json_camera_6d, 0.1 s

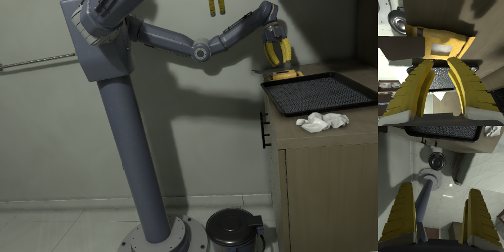R 96 -368 915, 18 91 38, -8 39 -92, 110. L 414 -282 1234, 28 96 -3, 96 -27 5, 31. Camera 1252, -18 -91 -37
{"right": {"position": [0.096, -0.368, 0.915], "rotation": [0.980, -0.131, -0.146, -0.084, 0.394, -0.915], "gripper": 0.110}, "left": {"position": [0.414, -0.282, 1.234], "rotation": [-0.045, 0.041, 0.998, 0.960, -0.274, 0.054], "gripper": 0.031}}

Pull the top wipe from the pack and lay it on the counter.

{"right": {"position": [0.096, -0.368, 0.915], "rotation": [0.981, -0.131, -0.146, -0.084, 0.394, -0.915], "gripper": 0.110}, "left": {"position": [0.417, -0.279, 1.235], "rotation": [0.073, -0.005, 0.997, 0.979, -0.191, -0.073], "gripper": 0.021}}
